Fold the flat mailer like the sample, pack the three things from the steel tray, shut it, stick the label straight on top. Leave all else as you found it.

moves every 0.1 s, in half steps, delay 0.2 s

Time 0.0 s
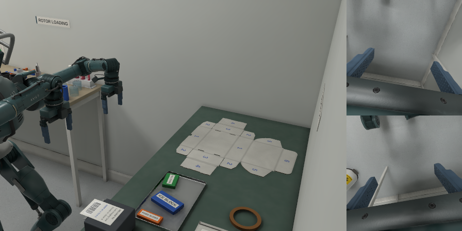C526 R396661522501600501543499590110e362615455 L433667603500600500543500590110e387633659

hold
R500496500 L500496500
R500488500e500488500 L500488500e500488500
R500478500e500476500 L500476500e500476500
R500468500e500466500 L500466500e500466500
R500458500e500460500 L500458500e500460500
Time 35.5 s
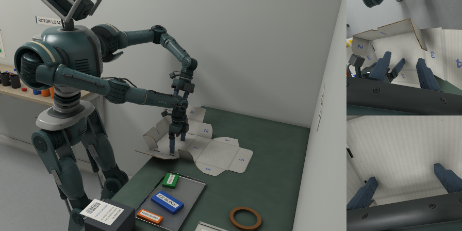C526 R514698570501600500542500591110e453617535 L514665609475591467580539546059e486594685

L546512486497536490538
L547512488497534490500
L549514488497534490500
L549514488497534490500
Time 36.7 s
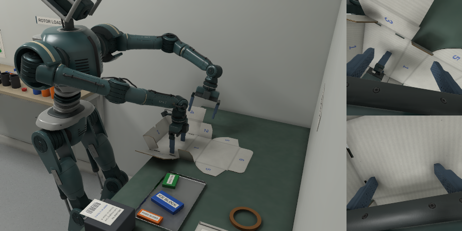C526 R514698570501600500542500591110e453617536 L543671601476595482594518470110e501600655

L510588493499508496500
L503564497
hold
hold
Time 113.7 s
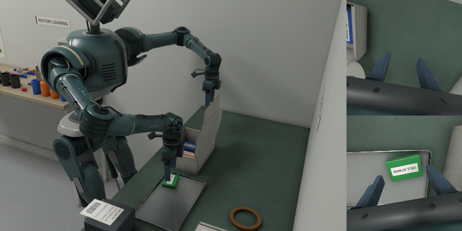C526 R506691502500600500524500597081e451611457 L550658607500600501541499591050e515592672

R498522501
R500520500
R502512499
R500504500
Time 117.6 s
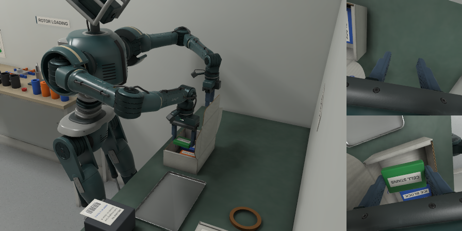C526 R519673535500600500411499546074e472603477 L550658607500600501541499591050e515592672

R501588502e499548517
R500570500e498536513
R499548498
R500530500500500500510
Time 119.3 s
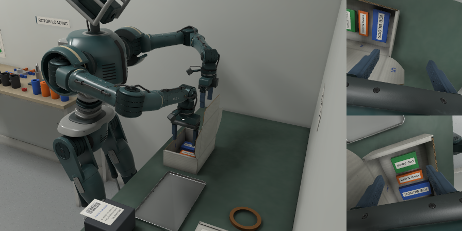C526 R519670533500600502416499554086e471602475 L542646579500600500541500591100e526587652

R484486465505536503500 L504500399e521492402
R484486465505536503500 L511506403e515502408
R484488465505538503500 L521512423e509506422
R484488465505538503500 L526516447499500498500
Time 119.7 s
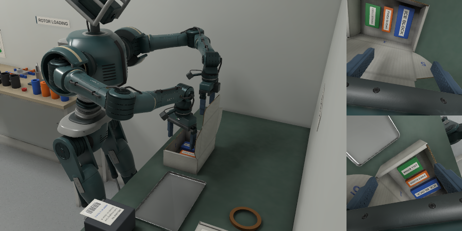C526 R516667526499600506432495573110e466601469 L543645560499600501541500591110e530585636

R484488467505536503500 L519522474
R484486465505536503500 L510524491497500497500
R484488465505536503500 L508520498494500485500
R486488465504536501500 L506520500491500476500
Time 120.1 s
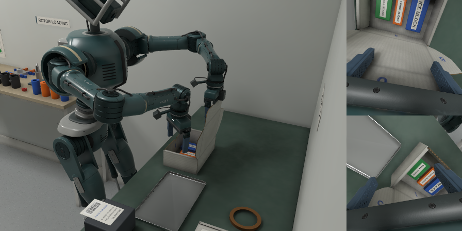C526 R511664517500599511458490590110e457600460 L547648549501600499541501591110e532588623

R486488465505536503500 L501522502490500474500
R486488465505536503500 L492524507491500476500
R486488465505536503500 L475528514494500485500
R487488464505536503500 L462536519
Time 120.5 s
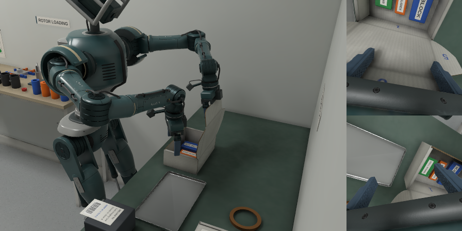C526 R508661511502599514482487597110e451599455 L548649549518598491541501591110e532587627

R489488464505538503500 L462550519502500499500e500510513
R489488462505536503500e461490480 L472556517501500496500
R493488460507536502500e463488482 L482554511497500490500
R501490460509536502500 L492556507497500488500
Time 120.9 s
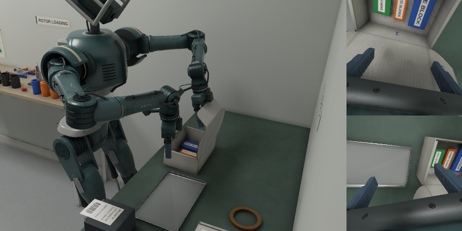C526 R505658501505598517514482597110e440598449 L540656552524596488541501591110e531588632

R522496454511532501500 L504556501495500483500
R547498447514528498500 L515548496491500478500
R571510450517516495500 L524542491490500474500
R584514459517506493500 L522532491491500476500
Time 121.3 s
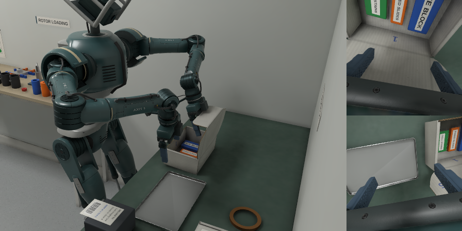C526 R509657491510597524537474589110e435599447 L541667552537591483541500591110e532595632

R558512477511502495500 L490512509498500494500e499504504
L453494530506500515500e498484515
R500500500e500496500 L428478540512500526500e498474521
L424472545513500532500e498476528
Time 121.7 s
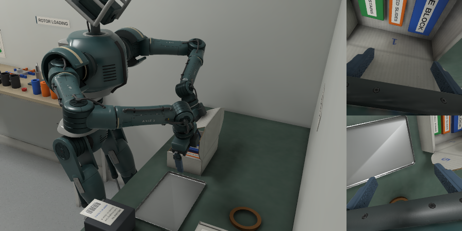C526 R521659485514594532539465585110e440601449 L539670554541589481541500591110e531597633

L451468560509500531500
L485470575503502526500
L517476587498502521500
L537480589495502518500
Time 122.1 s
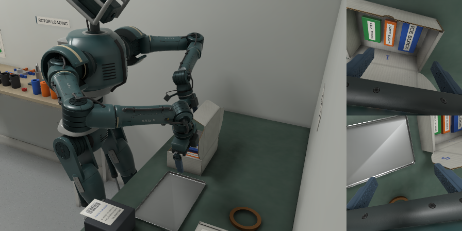C526 R521659485514594531539466585110e440600449 L528664565523596487541502591110e530593640

L543482592492502517500
L545484591492502517500
L545484591494502516500
L547482588494502514500
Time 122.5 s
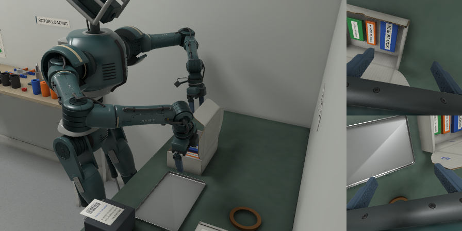C526 R521659485514594531539466585110e440601449 L537659587508598482542513590110e517592669

L553484582492502517500
L565490566492502517500
L581500528492502515500e519498478
L591510490493500512500e550496444
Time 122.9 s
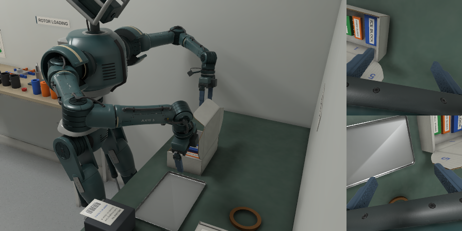C526 R521659485515594531539466585110e440601449 L549656605495597475541524588110e509593679

L596514466493500510500
L589514462492500509500
L553510476
hold
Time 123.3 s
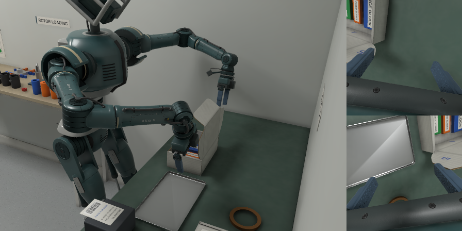C526 R521659485514594531539466585110e440601449 L569658600486594469538534586110e520594665

L501500498
hold
R504500501 L501500496
R520500505500496500500 L498500486500498500500
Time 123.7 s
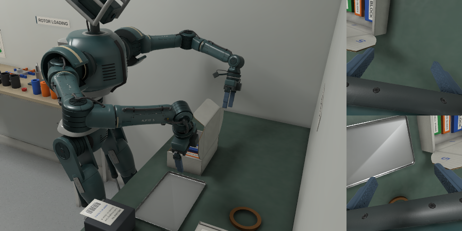C526 R521659485514594531539466585110e440601449 L571658599486594469538534586110e522594662

R532498509500494500500 L494500473500496500500
R523500516 L488502474
R506502519 L485500484
R489500520 L480498495
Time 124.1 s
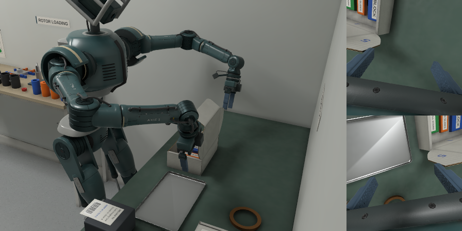C526 R526659487513594532537466586110e445601452 L570659594487594469537534587110e522594661

R480502518 L475500501
R473504522 L467502501
R467506528 L459504502
R464508535e490502495 L452506499e484494525
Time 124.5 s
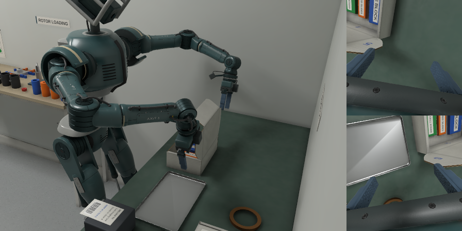C526 R523659490514594531537466586109e444601451 L566659595487594469536534587108e521594663

R466510539e490498495 L448508494
R471512544e495500497 L449510488
R477512548e502504501 L451510481
R484512553 L452512472
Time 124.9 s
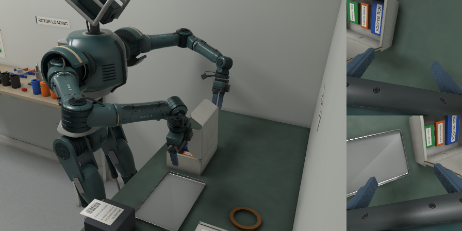C526 R515660498514594532537465586110e439601449 L555660594487594469537534587109e517594670

R492512552 L455512467
R500512550 L463512465
R501510539 L473508470
R488502493 L498500513
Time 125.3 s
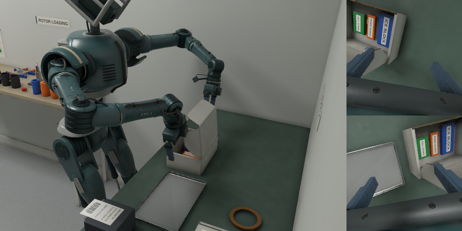C526 R513662508514594532536465586110e441602450 L546662589487594469537534587110e517594670

R473492443 L521494558e472496533
R471488423500502500500 L537488577500498500500e469494536
R485488421501504502500 L545488568501496502500e479494521
R521490429501508504500 L564490535501490504500
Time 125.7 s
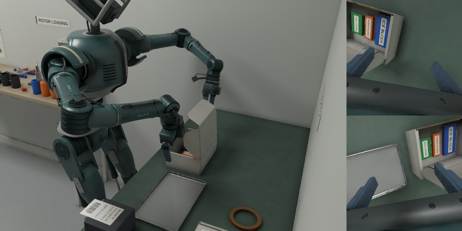C526 R508661501514594532537465586110e435602447 L548661597487594469536534587110e513594674

R558488448502514506500 L578490496504486505500
R577492484502516506500 L564494456504486505500
R575496515501512504500 L542496436503486503500
R545498520499508502500 L518498455
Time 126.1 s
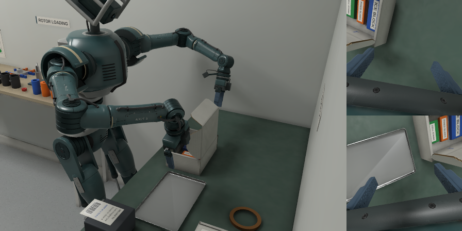C526 R518659491513594532546465582110e440601449 L562659597486594469527534590110e519593667

R515498508 L504498484
R501498502500500500500 L499498498
hold
R500502500
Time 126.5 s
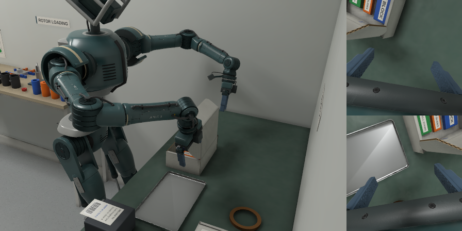C526 R524659493513594531549466580110e446601452 L565659591487594469523533591110e522593662

hold
hold
R498500521 L485500484
R500500542 L470502467
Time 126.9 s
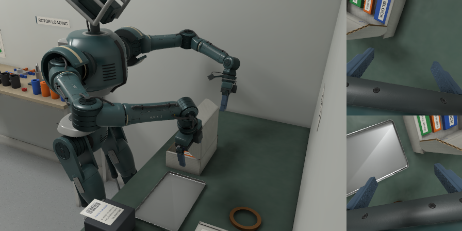C526 R524659493513594532549466580110e446602452 L565658591487594469524534591110e522593662

R503500545 L468502463e505494490
R505500538 L476500467e505494490
R508502533 L483500470e505492488
R506502529e515498510 L481502472e503500489
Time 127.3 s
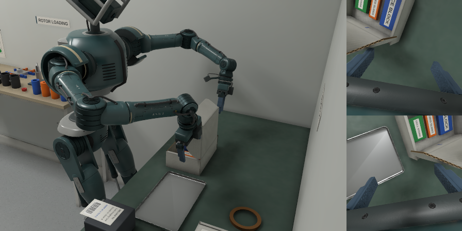C526 R525659502513594531549466580109e449601454 L559659584487594469524533591109e523592661

R488508524e502494501 L473506487e495502506
R469514522 L462514505e489500520
R457522525500500500500 L451522512
R455528526498500501500 L450526515
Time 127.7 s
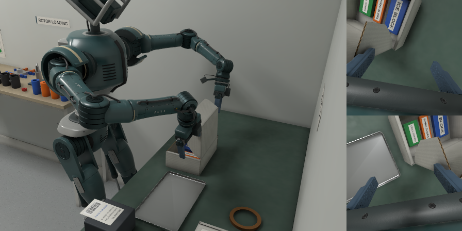C526 R522660507514594532549466580109e448601454 L554659582488594469523534591108e522592662

R456532521489496505500 L451532516510506497500
R456538519479492508500 L451536518521510492500
R461540516472490512500 L459540516528512490500
R468542513468488513500 L466542512532512489500
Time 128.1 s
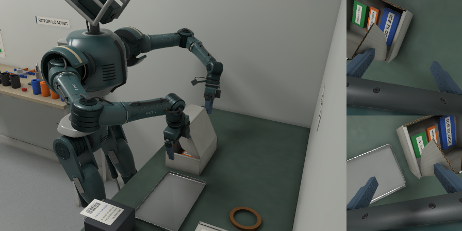C526 R512666511512596525548473583108e446602452 L544665587491596475526527593108e519593666

R478548511468486513500 L477546507530514487500
R488546508472488510500 L484546501528516488500
R485520490481502508500e518492513 L494526502517512493500e515496466
R480486475493516504500 L504502507
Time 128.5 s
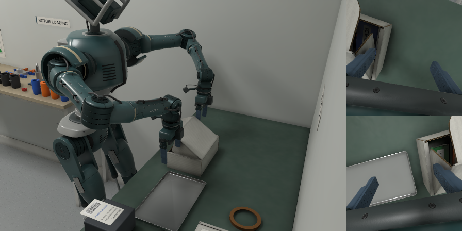C526 R506675511502600503541497591106e454603457 L539675591499600498537503593106e523594660

R485458477496502501500 L509492516
R495446489496478499460 L513492523
R501440498496466499460 L517490522
R502442499496464499460 L519490522
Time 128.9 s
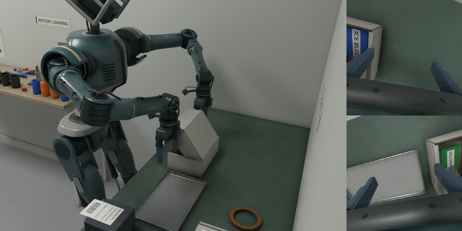C526 R503668508501600499539501592105e451598455 L541674593500600499539501592110e522592661

R502442499496464499466 L526488519502500501500
R502442501496462499500 L536488517
R504444501496462499500e504464505 L543488510501500502500
R505446503496464499500 L544488508501500504500
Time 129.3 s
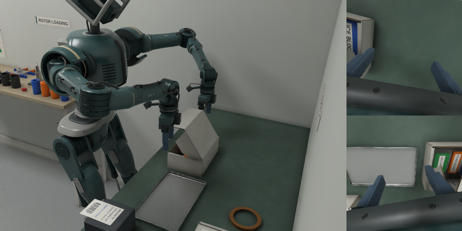C526 R504655508503600496512504599069e451591455 L547672598499600500539500592110e521592663

R506450507496464499500 L544488502503500503500
R507454510496464499500 L544492495
R509462518496464499500 L543494490501500502500
R512472526498464499500 L541494482501500504500
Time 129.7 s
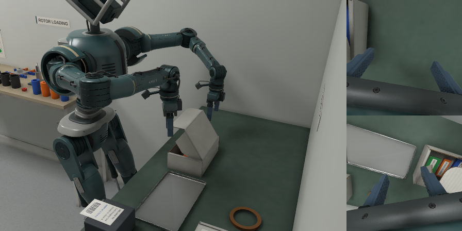C526 R505643509505600494484507598062e452585457 L557669598497600501539500592110e523591659

R516480533498464499500 L541494478
R518488539496464499500 L539496476502500501500e518498455
R518496549496464499500 L538498474e519498451
R521500552496464499500 L538496474501500502500
